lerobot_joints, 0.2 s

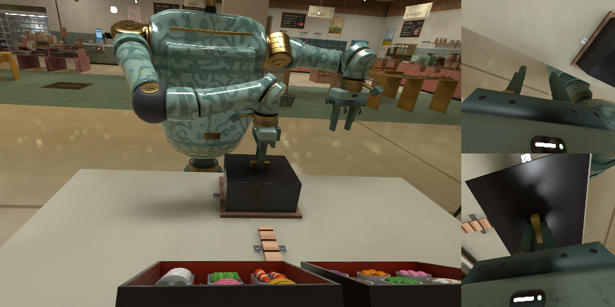R joints 73 -5 -85 94 109 -121 60, 338 105 121, 0 0 -100, -98 21 0, 14. L joints 134 99 -125 136 128 -118 79, 289 398 209, -1 0 -100, 0 -100 0, 48. Torso joints 358. Base. Camera 936 -171 447, -87 27 -42, 26 96 7
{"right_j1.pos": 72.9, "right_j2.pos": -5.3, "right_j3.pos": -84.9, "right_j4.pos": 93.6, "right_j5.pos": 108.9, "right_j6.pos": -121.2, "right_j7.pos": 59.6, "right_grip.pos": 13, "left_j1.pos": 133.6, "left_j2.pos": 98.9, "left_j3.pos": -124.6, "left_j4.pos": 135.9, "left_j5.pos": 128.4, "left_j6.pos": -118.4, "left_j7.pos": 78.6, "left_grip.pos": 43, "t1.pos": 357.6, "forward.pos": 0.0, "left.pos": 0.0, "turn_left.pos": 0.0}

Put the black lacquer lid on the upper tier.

{"right_j1.pos": 72.4, "right_j2.pos": -5.0, "right_j3.pos": -84.6, "right_j4.pos": 93.8, "right_j5.pos": 108.2, "right_j6.pos": -120.8, "right_j7.pos": 59.2, "right_grip.pos": 27, "left_j1.pos": 133.6, "left_j2.pos": 98.9, "left_j3.pos": -124.6, "left_j4.pos": 135.9, "left_j5.pos": 128.4, "left_j6.pos": -118.4, "left_j7.pos": 78.7, "left_grip.pos": 43, "t1.pos": 357.5, "forward.pos": 0.0, "left.pos": 0.0, "turn_left.pos": 0.0}
